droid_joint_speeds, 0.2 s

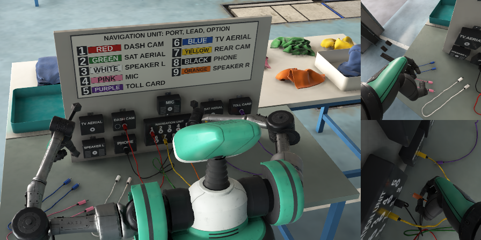R joints 109 28 -107 85 -97 72 -20, 618 -71 81, 34 54 -77, 1 -82 -57, 1, tips 18 34 106, 18 57 108, 7 45 62, -10 44 55, -22 43 50. L joints 137 92 -104 117 -99 89 -98, 459 397 247, 11 -41 -91, -61 -74 26, 12, tips 17 -28 107, 17 -66 108, 6 -44 75, -10 -40 66, -22 -39 59. Torso joints 204. Base. Camera -829 367 1272, 79 -23 -57, -25 -97 3

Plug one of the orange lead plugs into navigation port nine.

[-0.11, -0.19, 0.11, -0.59, 0.33, 0.10, -0.79, 1.00, 0.000, 0.000, 0.000, 0.000, 0.000, 0.000, 0.000, 0.000, 0.000, 0.000, 0.000, 0.000, 0.000, 0.000, 0.000, 0.00, 0.00, 0.00, 0.00, 0.00, 0.00, 0.00, 0.88, 0.000, 0.000, 0.000, 0.000, 0.000, 0.000, 0.000, 0.000, 0.000, 0.000, 0.000, 0.000, 0.000, 0.000, 0.000, 0.000, 0.000, 0.000, 0.00]
